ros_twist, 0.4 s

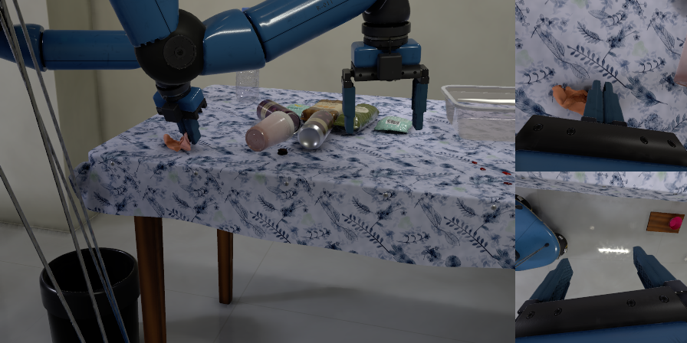R 531 -286 907, 10 3 -99, 86 -50 7, 94. L 402 180 776, 37 27 -89, 59 -81 0, 5. Camera -62 -963 1145, 45 82 -34, 88 -48 1

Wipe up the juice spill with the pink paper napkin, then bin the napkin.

right_twist: {linear: {x: 0.000, y: 0.000, z: 0.000}, angular: {x: 0.00, y: 0.00, z: 0.00}}
right_gripper: {position: 0.094}
left_twist: {linear: {x: -0.003, y: 0.040, z: 0.000}, angular: {x: 0.00, y: 0.00, z: 0.00}}
left_gripper: {position: 0.002}
